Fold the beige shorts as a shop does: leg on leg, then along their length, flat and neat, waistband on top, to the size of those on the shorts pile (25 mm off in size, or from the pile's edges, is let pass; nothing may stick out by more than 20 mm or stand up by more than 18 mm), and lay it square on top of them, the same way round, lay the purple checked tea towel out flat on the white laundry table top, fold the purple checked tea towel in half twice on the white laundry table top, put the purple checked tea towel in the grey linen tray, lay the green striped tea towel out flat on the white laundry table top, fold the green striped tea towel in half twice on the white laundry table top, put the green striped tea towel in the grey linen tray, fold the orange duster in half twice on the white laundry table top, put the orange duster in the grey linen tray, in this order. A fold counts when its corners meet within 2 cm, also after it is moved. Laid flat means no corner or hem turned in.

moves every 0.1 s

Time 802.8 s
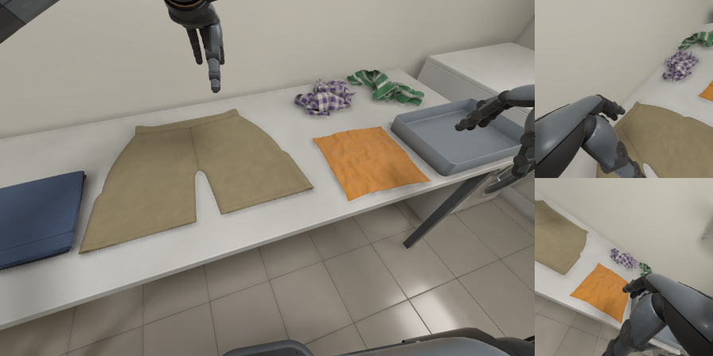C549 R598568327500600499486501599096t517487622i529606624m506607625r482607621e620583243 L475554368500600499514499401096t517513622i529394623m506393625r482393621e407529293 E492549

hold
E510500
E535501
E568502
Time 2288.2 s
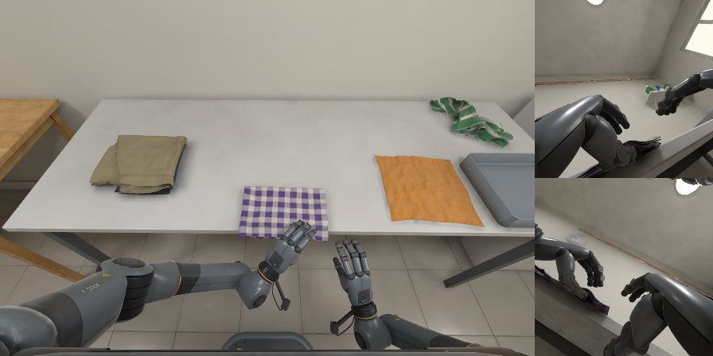C552 R552670312476511596497401511083t516496623i528596625m506596624r483597621e596612240 L530660323570518569487598488030t517477623i526431625m506430624r485431621e434613277 E500552

L500503501t500496500i500505500m500505500r500505500
L500503500t500496500i500505500m500505500r500505500
L500503500i500505500m500505500r500505500
L500503500t500494500i500505500m500505500r500505500
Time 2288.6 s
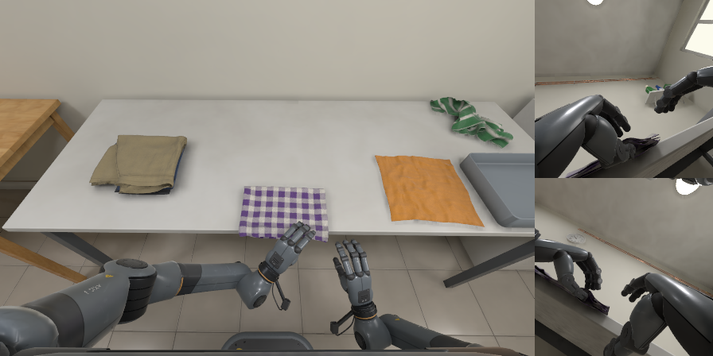C552 R552670312476511596497401511083t516496623i528596625m506596624r483597621e596612240 L531661323570518569487598488020t517473623i525437625m506436625r486437621e436613277 E500552

L500503500t500496500i500505500m500505500r500505500
L500503500t500496500i500505500m500505500r500505500
L499502499t500496500i500505500m500505500r500504500
L499502499t500496500m500504500
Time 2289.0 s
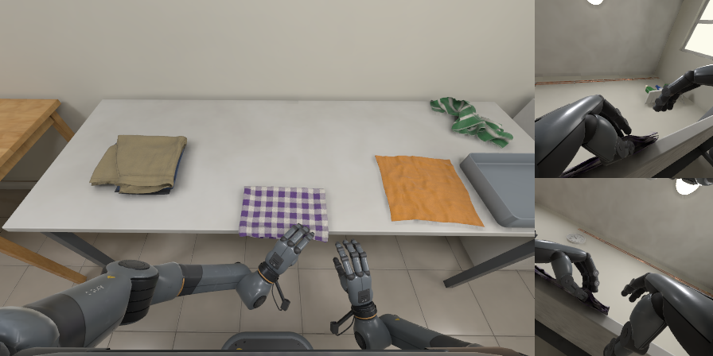C552 R552670312476511596497401511083t516496623i528596625m506596624r483597621e596612240 L530662323570518569487598488009t517468624i524442625m506442625r487443621e437614276 E500552

Lt500496500
Lt500495500
Lt500497499i500503499m500501499r501506500
Lt500491497i499507498m500503499r501507500
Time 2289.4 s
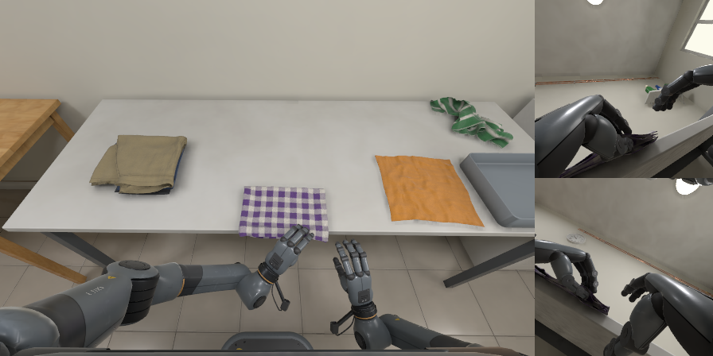C552 R552670312476511596497401511083t516496623i528596625m506596624r483597621e596612240 L530663323570518569487598488003t517463623i524444624m506444624r487446621e437614276 E500552

L500501500t501486495i499510497m500505498
Li499509497m500505498
hold
Lr500501500
Lt502486495m500505498
hold
hold
Li499509496
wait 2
Li499509497
L500500498
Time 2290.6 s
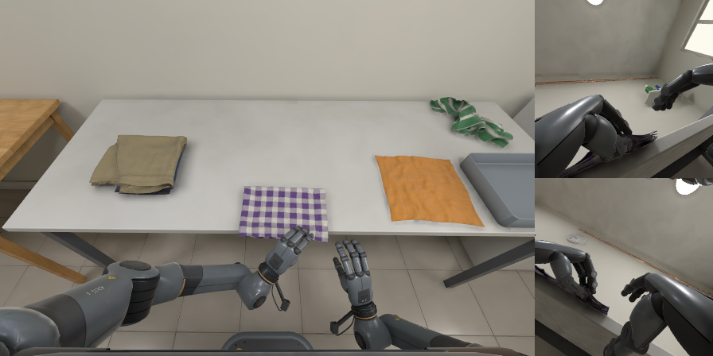C552 R552670312476511596497401511083t516496623i528596625m506596624r483597621e596612240 L530663323570518569487598488001t517463623i524446624m506445624r487451621e437614276 E500552

L500500496
L500500495
L500500495r500501500
hold
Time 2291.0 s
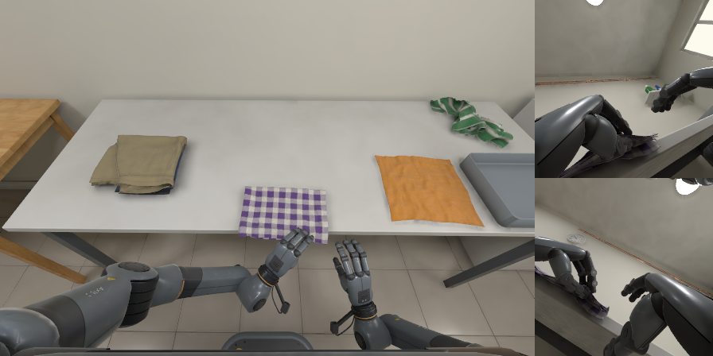C552 R552670312476511596497401511083t516496623i528596625m506596624r483597621e596612240 L530663321570518569487598488001t517463623i524446625m506445624r487451621e436614276 E500552

L500499499
hold
hold
hold
R498499502
